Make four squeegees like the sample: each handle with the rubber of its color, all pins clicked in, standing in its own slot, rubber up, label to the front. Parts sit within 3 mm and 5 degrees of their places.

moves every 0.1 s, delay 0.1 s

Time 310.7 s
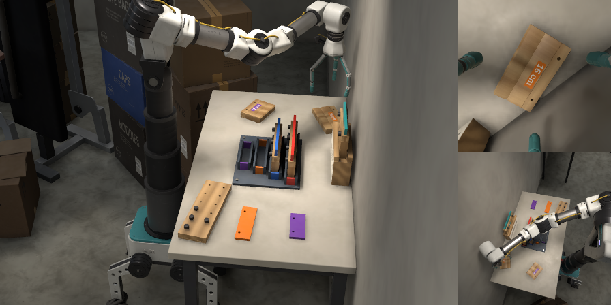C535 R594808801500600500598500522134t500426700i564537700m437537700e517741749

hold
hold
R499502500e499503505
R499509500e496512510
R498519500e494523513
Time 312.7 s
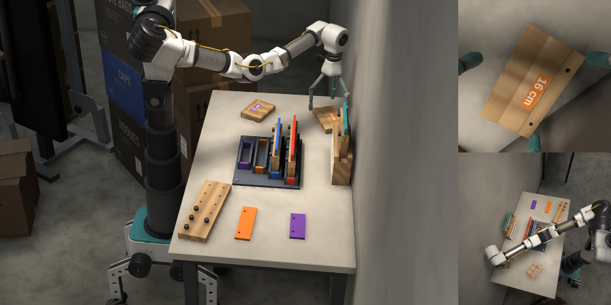C535 R595829801500600500598500522134t500426700i564537700m437537700e513764760

R511522500e513471503
R510525498500500500500e510472504
R507523497e508476504
R504518497e505483503
R502515496m499507499e503488502
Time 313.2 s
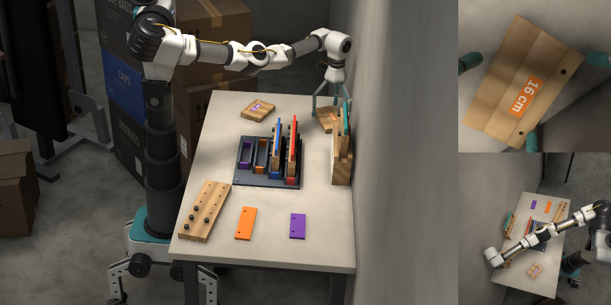C535 R598837802501600498598499522131t500426700i564537700m437529700e517754760

Rm498509499
Rm497511499
Rm495514499
Rm493516498
Rm493517498
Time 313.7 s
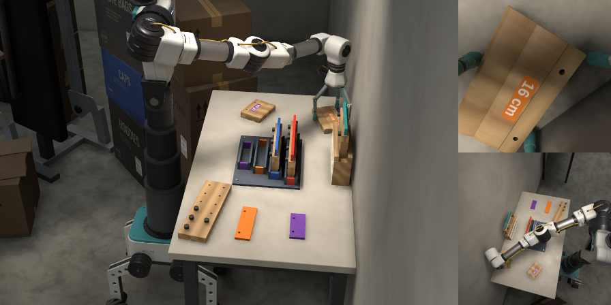C535 R599840801502600499598499520129t500426700i564537700m440528701e517753761

Rm493518497
R499498497m493520497
R499495497m492521496
R499490497m492522496
R500483497m491523495
